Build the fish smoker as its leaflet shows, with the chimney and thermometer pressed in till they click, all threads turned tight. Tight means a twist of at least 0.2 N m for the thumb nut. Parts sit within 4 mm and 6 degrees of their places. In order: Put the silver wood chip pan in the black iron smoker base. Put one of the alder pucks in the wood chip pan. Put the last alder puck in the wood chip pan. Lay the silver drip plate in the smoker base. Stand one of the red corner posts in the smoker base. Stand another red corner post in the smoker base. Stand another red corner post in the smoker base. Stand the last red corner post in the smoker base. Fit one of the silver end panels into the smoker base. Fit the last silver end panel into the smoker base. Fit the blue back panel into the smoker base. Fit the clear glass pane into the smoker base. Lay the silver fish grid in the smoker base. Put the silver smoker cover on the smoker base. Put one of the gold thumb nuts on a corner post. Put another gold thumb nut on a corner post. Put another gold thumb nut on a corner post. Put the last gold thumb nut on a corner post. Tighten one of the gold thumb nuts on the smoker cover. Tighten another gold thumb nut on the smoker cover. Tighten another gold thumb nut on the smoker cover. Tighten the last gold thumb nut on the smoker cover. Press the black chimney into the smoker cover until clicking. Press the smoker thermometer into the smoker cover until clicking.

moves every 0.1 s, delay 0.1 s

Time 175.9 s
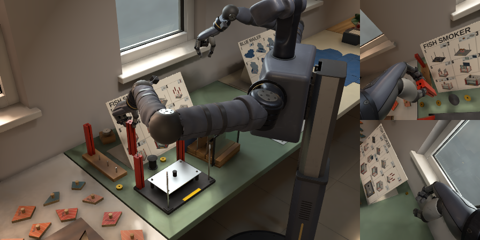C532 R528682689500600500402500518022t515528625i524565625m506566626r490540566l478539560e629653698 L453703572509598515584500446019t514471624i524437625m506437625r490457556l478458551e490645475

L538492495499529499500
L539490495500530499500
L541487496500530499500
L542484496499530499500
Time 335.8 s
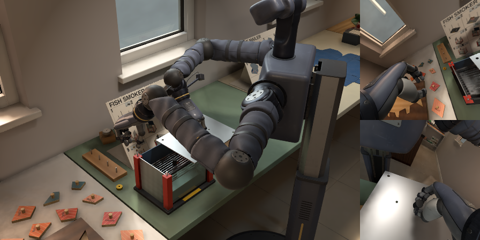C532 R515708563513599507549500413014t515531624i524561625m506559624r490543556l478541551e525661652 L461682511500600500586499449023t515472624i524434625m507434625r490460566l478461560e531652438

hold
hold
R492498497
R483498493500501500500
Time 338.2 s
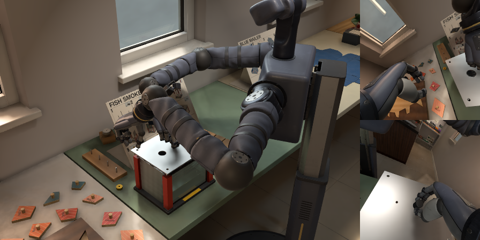C532 R492712553513599503545497411014t514531624i524561625m506560625r490543556l478541551e520664634 L461682511500600500586499449023t515472624i524434625m507434625r490460566l478461560e531652438

R501503500
R500503500
R500503500e500499499
R501504500e500498500
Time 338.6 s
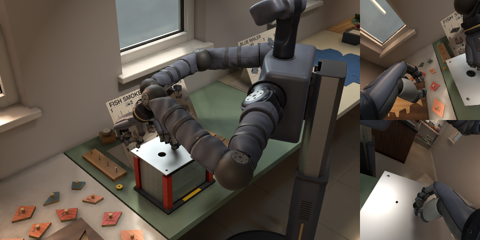C532 R492714554512599502545497411014t514531624i524561625m506560625r490543556l478541551e520666634 L461682511500600500586499449023t515472624i524434625m507434625r490460566l478461560e531652438

R501504500
R501503500
R500503500
R500504500
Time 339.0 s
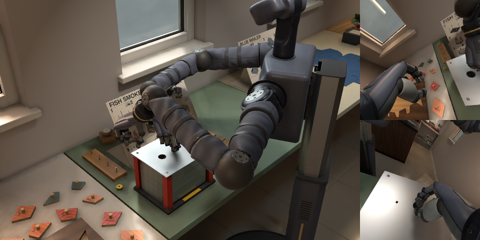C532 R492717553512599502545497411014t514531624i524561625m506560625r490543556l478541551e520666634 L461682511500600500586499449023t515472624i524434625m507434625r490460566l478461560e531652438

R500504500
R501502500
Ri497483493m500494498
hold
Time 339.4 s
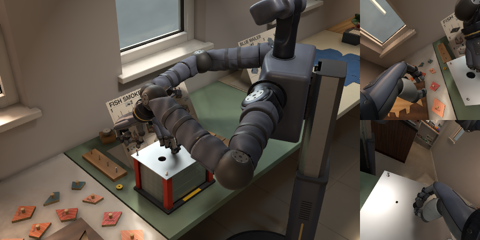C532 R492719553512599502545497411014t514531624i524561625m506560625r490543556l478541551e521667634 L461682511500600500586499449023t515472624i524434625m507434625r490460566l478461560e531652438

hold
R501501500t502511497i499491497m500497499
Rt501500500i501500500m500500499
Rt500499500i500502500m500502500
Rt500498500i500503500m500503500
R500500501t500497500i499504500m500504501
Rt500495500i500505500m500507500r500499502l500499502
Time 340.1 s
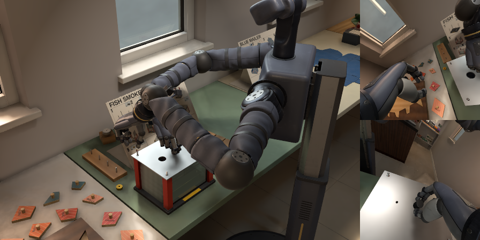C532 R492719553512599502545497411020t514528624i524564625m506562625r490543556l478541551e521667634 L461682511500600500586499449023t515472624i524434625m507434625r490460566l478461560e531652438

Rt501497500r501496503l501497503
R500500500r500499505l501498505
Rr500499503
Rr500501505
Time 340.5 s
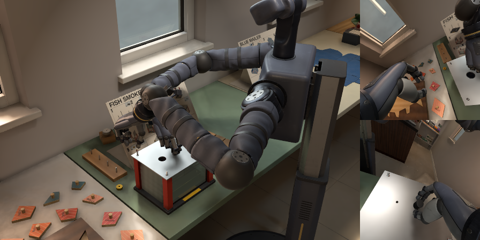C532 R492719553512599502545497411028t515525624i524568625m506568625r490541560l479539555e521667634 L461682511500600500586499449023t515472624i524434625m507434625r490460566l478461560e531652438

Rm501500500l500500502
hold
Rr500500502l500500502
hold
Rl500500502
R500499500r500499501
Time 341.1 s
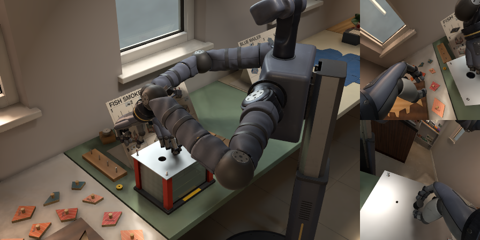C532 R492719553512599502545497411029t515525624i524568625m507569625r490541565l478539558e521667634 L461682511500600500586499449023t515472624i524434625m507434625r490460566l478461560e531652438

R500498500
R500496500l501500500
R501493500
R501489500
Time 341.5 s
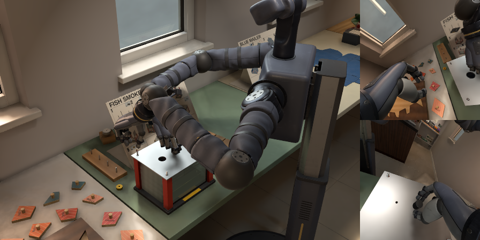C532 R492718553512599502545497411029t515525624i524568625m507569625r490540566l479539560e521667634 L461682511500600500586499449023t515472624i524434625m507434625r490460566l478461560e531652438

R500486501
R500484501
R500487500
hold
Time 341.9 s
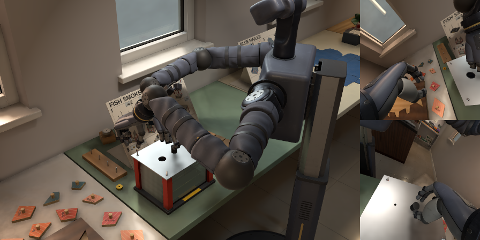C532 R492712553512599502545497411029t515525624i524568625m507569625r490540566l479539559e520664635 L461682511500600500586500449023t515472624i524434625m507434625r490460566l478461560e531652438

hold
hold
R498494501500502500500t500495500i500505500m500505500
R494488503500504500500
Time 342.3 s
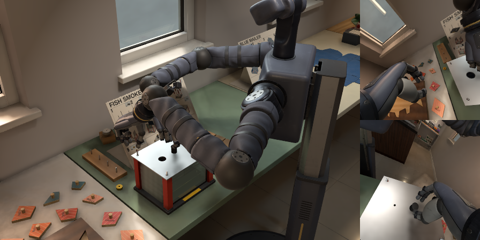C532 R492711553512599502544497410029t515525624i524568625m507569625r490540566l479539559e520664634 L461682511500600500586499449023t515472624i524434625m507434625r490460566l478461560e531652438

R486486507500509500500e501488507
R477488511501515501500
R467490516502521500500
R461493520502524499500
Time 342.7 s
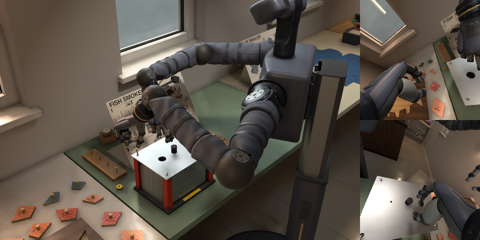C532 R484705557511599501528498404038t515520624i524573625m507573625r490540566l479539559e520660637 L461682511500600500586500449023t515472624i524434625m507434625r490460566l478461560e531652438

R458499526502523498500
R458507528502521497500e500499499
R464516525502519496500e499503494 Le500501500
R471524521502517495500e499509492
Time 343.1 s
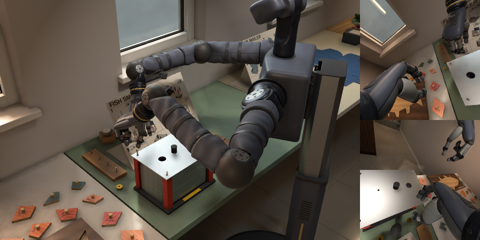C532 R466706568516599500495501400038t515520624i524573625m507574625r490540566l479539559e521658638 L461682511500600500586499449023t515472624i524434625m507434625r490460566l478461560e531651438

R477534515501518495500e498517492
R482541508500519495500e501521494
R488550502499521496500e503526499
R492555497498523497500e504529502
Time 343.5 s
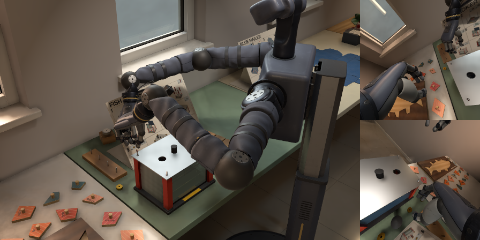C532 R457722573524597495467503406038t515520624i524573625m507574625r490540566l479539559e520665635 L461682511500600500586500449023t515472624i524434625m507434625r490460566l478461560e531652438

R495553494497522498500
R498548492497519499500
R500541492497516499500
R500533493498513499500
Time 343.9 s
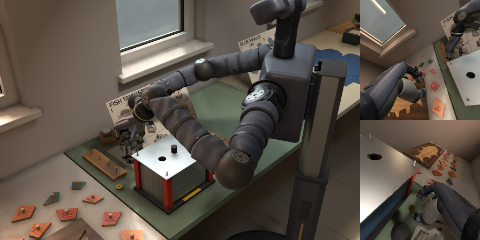C532 R455744570524596483440501420038t515520624i524573625m507574625r490540566l479539559e523677635 L461682511500600500586499449023t515472624i524434625m507434625r490460566l478461560e531652438

R500523495499510500500
R501515496499506501500
R500507498499503501500
R500502499500501500500
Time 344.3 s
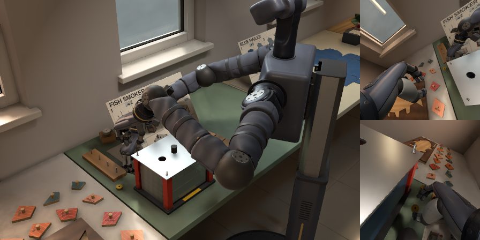C532 R455753568522595478430500428038t515520624i524573625m507574625r490540566l479539559e525684634 L461682511500600500586500449023t515472624i524434625m507434625r490460566l478461560e531652438

R500500500
hold
hold
R501508501t501502500i500498500m500499500
R501515502t501510499i500495499m499496499r500500499l500500499
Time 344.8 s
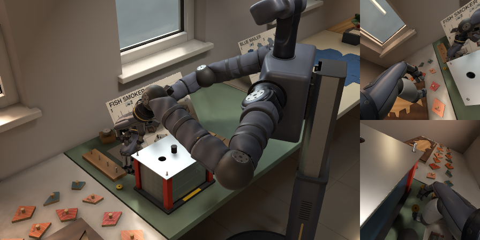C532 R455753567522595478430500429038t515520624i524573625m507574625r490540566l479539559e525684634 L461682511500600500586500449023t515472624i524434625m507434625r490460566l478461560e531652438

R501517501t500503500i500498500m500499500r499500500l500500501
R500516500t501511498i499494499m500494499r500500498l500500499
R500510500t500501500i500499500m500499500r500500501l500500501
Rt500497501i500501501m500500501
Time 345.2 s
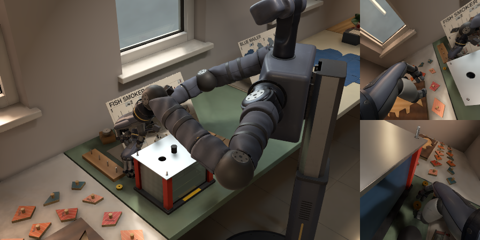C532 R455760568522595478430500429029t515526624i523569625m506571625r490540565l479539559e526688631 L461682511500600500586499449023t515472624i524434625m507434625r490460566l478461560e531652438

hold
Ri500502500
Rt500504500i500494499m500498501
Rm500496501
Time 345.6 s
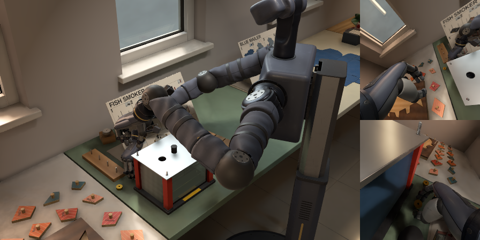C532 R455761568522595478430500429031t515524624i523570626m507569625r490540566l479539560e526689630 L461682511500600500586500449023t515472624i524434625m507434625r490460566l478461560e531652438

Rt500505500i500495500m500496500
Rt500504500i500496500m500495500
R501501501500500500500t500499500i500501500m500495500
Rm500495500
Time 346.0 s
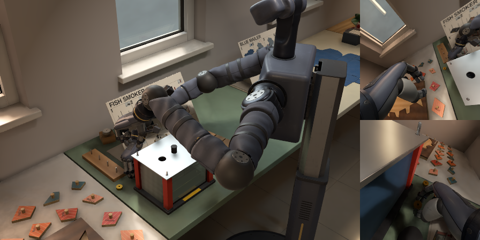C532 R455761568522595478430500429021t515529625i524565625m507565625r490540566l479539560e526689630 L461682511500600500586500449023t515472624i524434625m507434625r490460566l478461560e531652438

Rt500502500i500499500m499500500
Rt500508498i500496499m499499499r500500499l500500499
Rt501514497i499493499m499497499r500500497l501500497
Rt501514496i499493498m500495498
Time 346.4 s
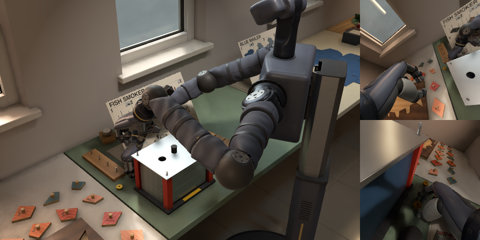C532 R455761568522595478430500429020t515529625i524564625m506563625r490540566l479539560e526689631 L461682511500600500586500449023t515472624i524434625m507434625r490460566l478461560e531652438

Rr500500497l501501497
Ri499492498m500494498r500500497l501500497
R500501500t501508498i499494499m500496499r500500497
Rt501509498r500500497l500500498
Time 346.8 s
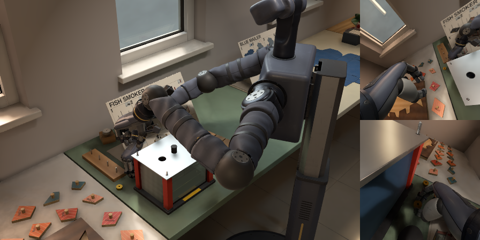C532 R455761568522595478430500429018t515531624i524564625m506563625r490540562l479540556e526689631 L461682511500600500586500449023t515472624i524434625m507434625r490460566l478461560e531652438

Rt501511497i499493498r500500497l500500498
R500499500t501512496m500495498l500500498
R500489500r500501498l500501498
R500476501500501500500t501510497m500496498
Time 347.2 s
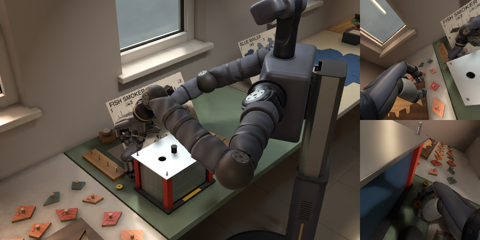C532 R455761568522595478430500429018t515530624i524564626m506562625r490540559l479539553e526689631 L461682511500600500586500449023t515472624i524434625m507434625r490460566l478461560e531652438

R502462503501503501500t501508498i499495498m500497499r500501498l500501499e497481527 L501499501501501500500
R504452505501505501500r499501499l500501499e499476533
R506442505501507502500t501509498e499464535
R508437504502508502500t502511498i499494499m499496499r499501499l500501499e499454532
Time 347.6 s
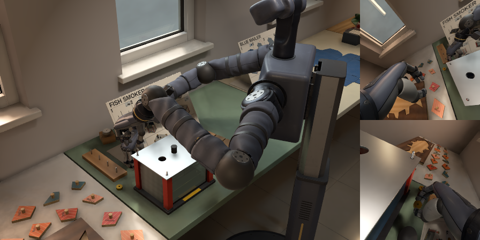C532 R456746569520596478427500432018t515530624i524564625m507563625r490541557l479541552e526681641 L461682511501600501586500449023t515472624i524434625m507434625r490460566l478461560e531652438

R510439500502507501500t502512497i499493498m499495498r500502499e499452523
R512445494501506500500t502512497
R515456487501505499500i499492498m500495498
R517467479
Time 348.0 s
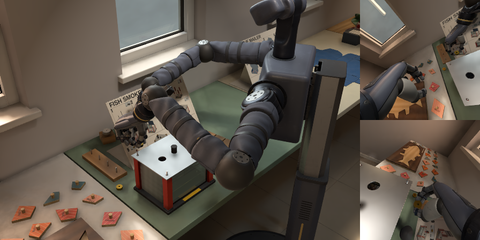C532 R460720569515597479420499440018t515531624i524564625m506562625r490543556l478542551e525661652 L461682511500600501586500449023t515472624i524434625m507434625r490460566l478461560e531652438

R521478467500499498500
R524487456499497497500t501510497i499493498m500497499e492486478
R527495447499495497500t501508498i499494498e490498471
R528500443498493497500e490519468 Le502498500
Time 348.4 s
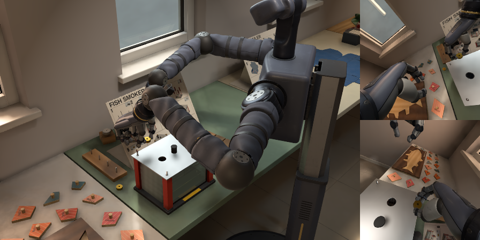C532 R469709556517596479420501440018t515531624i524564625m506562625r490543556l478542551e523652647 L461682511500600500586500449023t515472624i524434625m507434625r490460566l478461560e531652438

R527501444498493498500e492524467
R524500450498495500500e494515468
R521501458498496501500e496505473
R517503466498497501500e497509475
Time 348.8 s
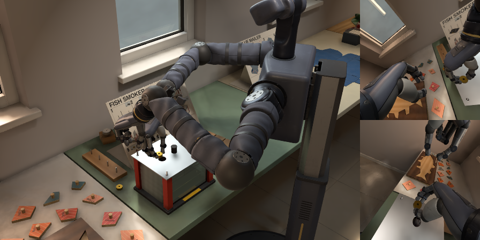C532 R480709532522595479426502433018t515530624i524564625m506562625r490543556l478542551e520659633 L461682511501600501586500449023t515472624i524434625m507434625r490460566l478461560e531652438

R512505477499498501500e499517482
R507506487
R502505495499500500500
hold
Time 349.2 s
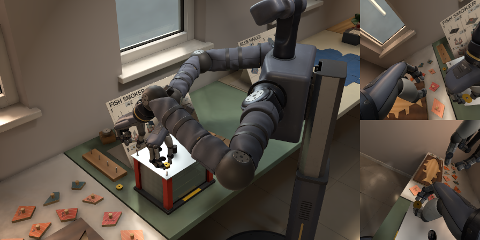C532 R486711521522595478428500431018t515530624i524564625m506562625r490543556l478542551e519664625 L461682511500600501586500449023t515472624i524434625m507434625r490460566l478461560e531652438

hold
hold
R501500500
hold
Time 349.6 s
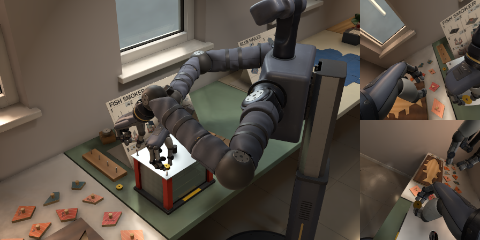C532 R486712520522595477428500431018t515530624i524564625m506562625r490543556l478542551e519664625 L461682511500600501586500449023t515472624i524434625m507434625r490460566l478461560e531652438

L500500500
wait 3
R500501501
R500503501
R501505501
R501505501
